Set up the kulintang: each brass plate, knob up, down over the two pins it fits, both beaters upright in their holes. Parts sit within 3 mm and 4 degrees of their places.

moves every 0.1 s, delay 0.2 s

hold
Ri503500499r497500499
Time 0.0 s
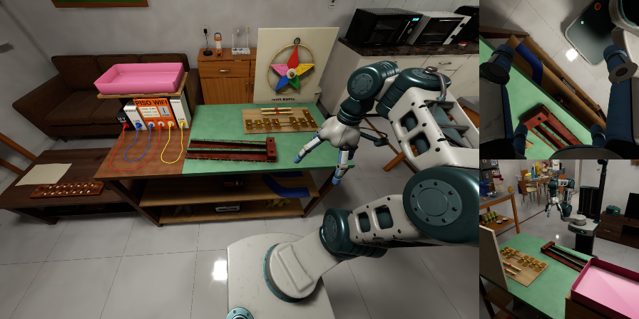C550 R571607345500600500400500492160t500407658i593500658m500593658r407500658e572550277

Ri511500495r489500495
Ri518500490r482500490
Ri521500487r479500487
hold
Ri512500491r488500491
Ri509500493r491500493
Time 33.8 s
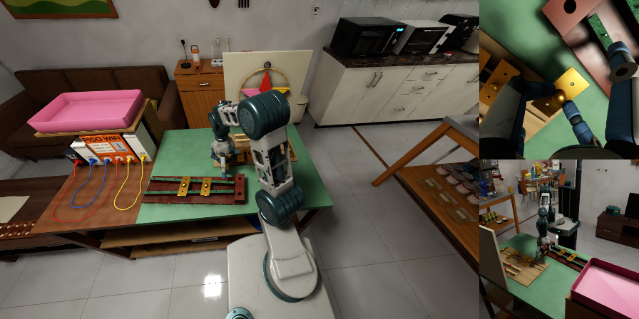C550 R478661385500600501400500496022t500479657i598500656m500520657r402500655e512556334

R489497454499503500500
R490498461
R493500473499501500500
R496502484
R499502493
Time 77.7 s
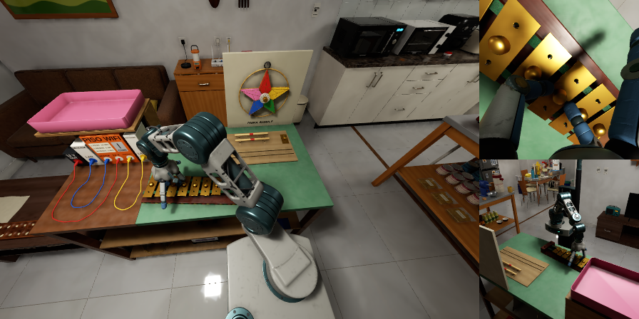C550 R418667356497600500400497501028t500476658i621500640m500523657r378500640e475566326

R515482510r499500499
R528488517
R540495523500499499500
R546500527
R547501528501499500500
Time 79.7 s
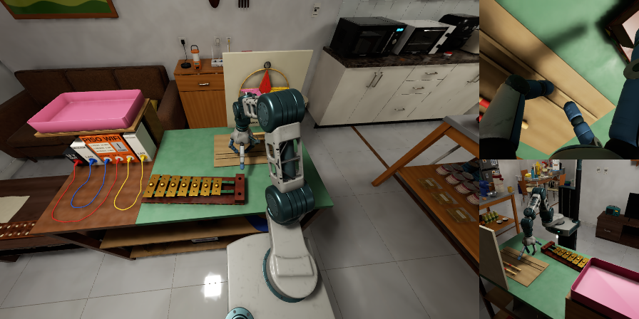C550 R505661407498600502400498496029t500476658i624500638m500524657r376500638e526561346

R547502528501500499500
R547501528
R546501527501499499500
R547502527
R547502528
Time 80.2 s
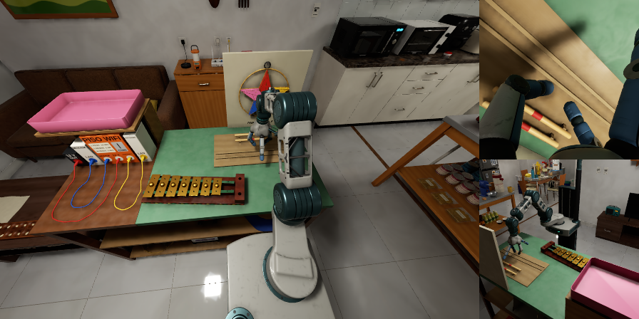C550 R528662421499600503400499496029t500476658i624500638m500524657r376500638e536565353

R546501528501500500500
R547501527
R547502527502499499500
R547502528
R543502527
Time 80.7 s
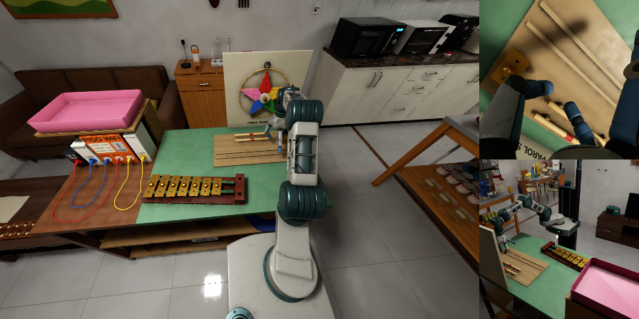C550 R553663435499600504400499494029t500476658i624500638m500524657r376500638e548576363

R538504523501500500500
R526508516
R513512508
R503511504
hold
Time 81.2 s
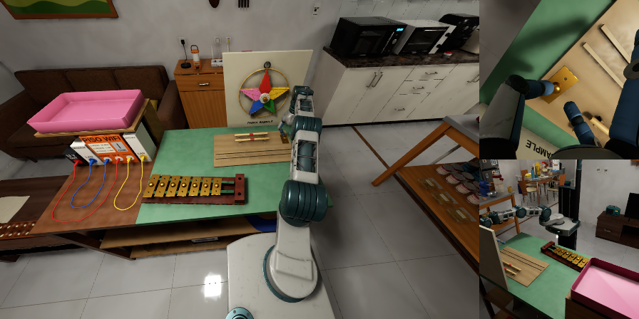C550 R572667446499600504400499493029t500476658i624500638m500524657r376500638e559600373

hold
hold
hold
R498505503502501500500
R496510506503502500500
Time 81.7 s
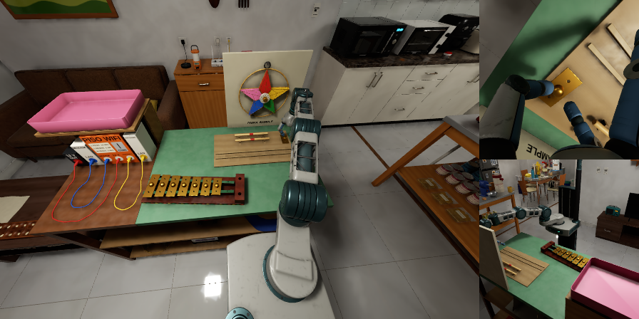C550 R573668447499600505400500493029t500476658i624500638m500524657r376500638e560601373

R496513505
R497515504502501500500
R499514502
R501511500
R500507500
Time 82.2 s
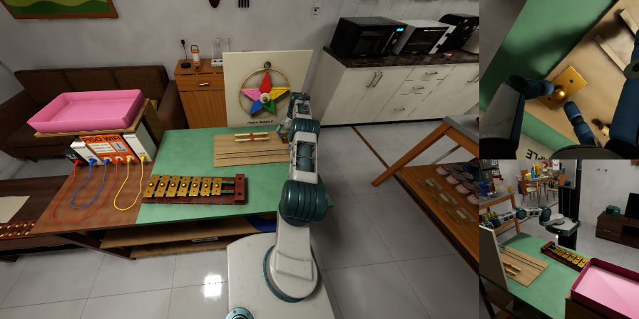C550 R571675449499600509400500496029t500476658i624500638m500524657r376500638e559601373

hold
hold
hold
Rt500505500m500495500
hold
Rt500506500m500495500
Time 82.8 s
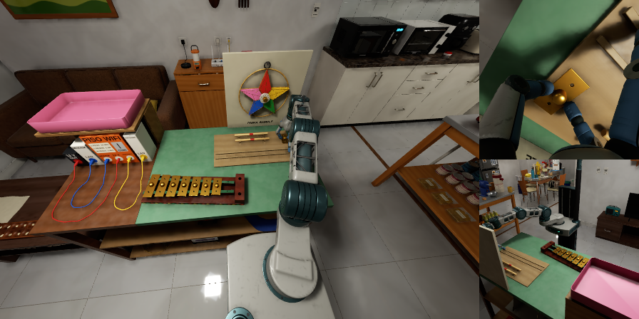C550 R571676449500600509400500496028t500477658i624500638m500523658r376500638e559601373

Rt500506500m500495500
Rt500503498i500500501m500495497
Rt500507496i496500504m500487494r503500503
Rt500512493i493500506m500481490r507500506
Rm500480490r507500506
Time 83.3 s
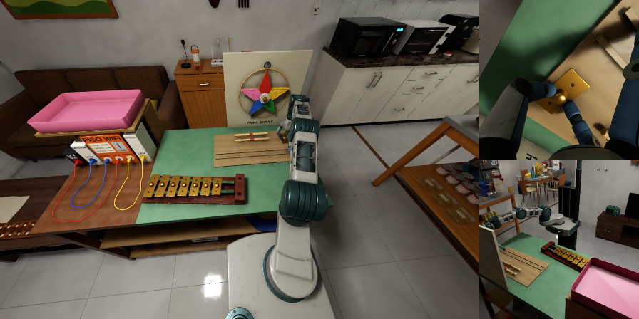C550 R571676449499600509400500496022t500480658i623500639m500521658r377500639e559601373

Ri493500505r507500506
R501501500i493500505r507500505
R501500500i493500505r507500505
Ri493500505r507500505
R500498500i493500505r507500505
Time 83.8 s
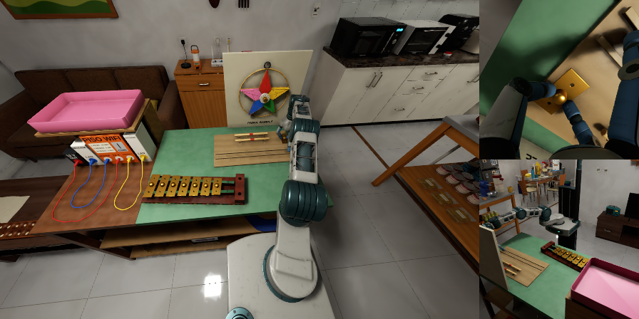C550 R571676449499600509400500496022t500480658i612500647m500521658r388500648e559601373

R500490500i493500504r506500504
R499481499i493500504r502500501
R496474496
R491473490i495500502r501500500
R481481480r503500501
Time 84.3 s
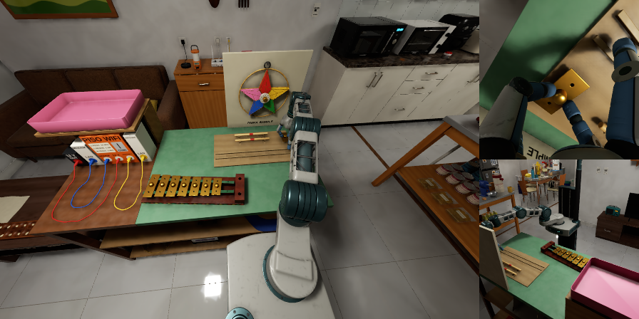C550 R571670448499600509400500496022t500480658i603500654m500521658r394500652e558597372

R472490470i496500502r504500502e488451476
R466495463r505500503e486454473
R465497460499501500500r506500503
R463498459
R462499459499501500500
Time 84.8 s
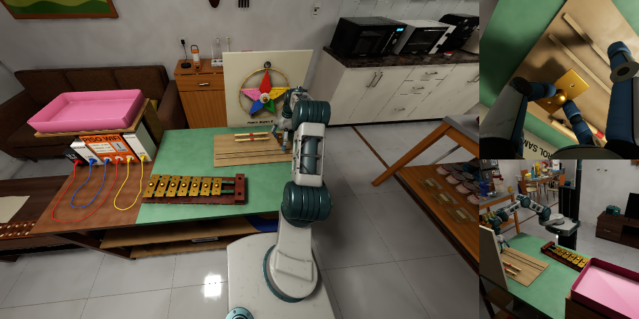C550 R558664435500600510400500496022t500480658i598500656m500521658r398500654e553577363

R464498460
R465498460
R464498460
R463498460499501500500
R464497461
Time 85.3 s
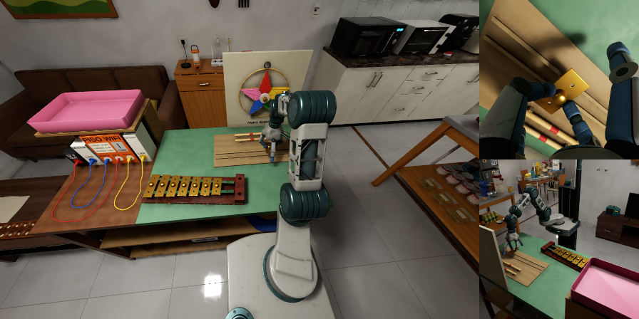C550 R539663414500600510400500498022t500480658i597500656m500521658r402500656e544561347

R464497461
R464498461499501501500
R464498461
R464498461
R464497461499500500500
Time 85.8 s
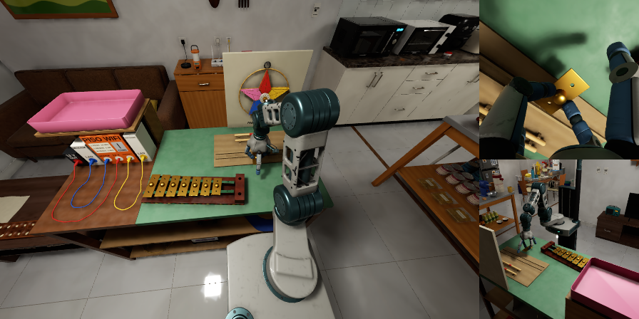C550 R517662390500600510400500500022t500480658i597500656m500521658r402500656e535553330

R463497461499501500500e492495479
R463497461e493496481
R465498461e492497481
R464498461499500500500e491498482
R466498464499501500500
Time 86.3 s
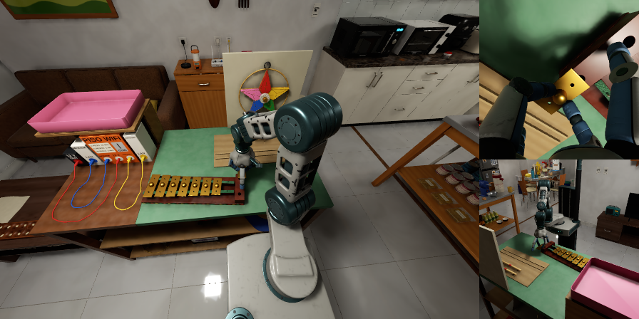C550 R497661369500600510400500501022t500480658i597500656m500521658r402500656e530550317

R471498468
R479500477
R487502486
R494502494
hold
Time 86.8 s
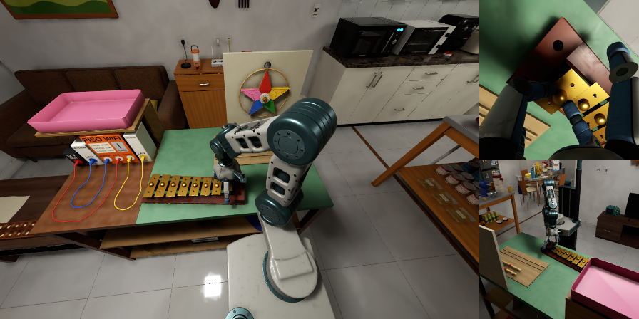C550 R485660355500600509400500502022t500480658i597500656m500521658r402500656e526550312

hold
hold
hold
R502503500499500501500e503501505
R503507500499500502500e504501507
R502509500e501501507
